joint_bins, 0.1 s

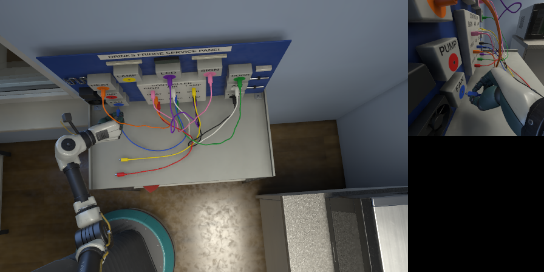R joints 22 0 67 -62 -79 135, 539 -388 91, 56 -41 -72, -43 -89 17, 2, tips 14 34 124, 16 57 126, 7 45 63, -10 43 56, -22 41 51. Torso joints 440. Base. Camera 142 -557 1270, 16 -7 -98, -41 -91 0

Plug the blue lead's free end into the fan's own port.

130 128 124 127 126 132 0 128 128 128 128 128 128 128 128 128 128 128 128 128 128 128 128 128 128 128
